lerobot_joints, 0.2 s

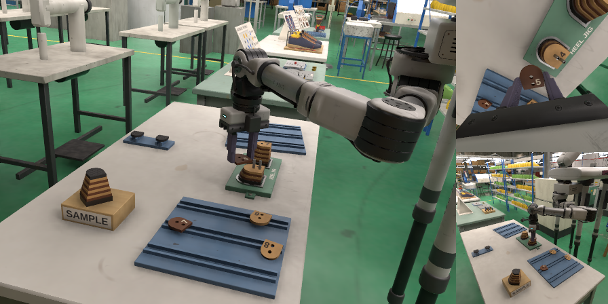R joints -86 92 83 125 84 95 0, 601 155 104, 0 0 -100, -64 -77 0, 44. Torso joints 616. Base. Camera 345 1025 494, 29 -87 -39, -93 -35 8
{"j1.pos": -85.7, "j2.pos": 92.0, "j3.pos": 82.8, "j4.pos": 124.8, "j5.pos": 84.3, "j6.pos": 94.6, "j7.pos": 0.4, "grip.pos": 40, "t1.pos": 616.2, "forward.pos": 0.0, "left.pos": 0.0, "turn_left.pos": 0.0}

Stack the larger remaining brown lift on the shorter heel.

{"j1.pos": -84.7, "j2.pos": 93.6, "j3.pos": 82.2, "j4.pos": 128.1, "j5.pos": 82.0, "j6.pos": 93.6, "j7.pos": -24.0, "grip.pos": 32, "t1.pos": 614.0, "forward.pos": -0.2, "left.pos": 0.1, "turn_left.pos": 0.0}
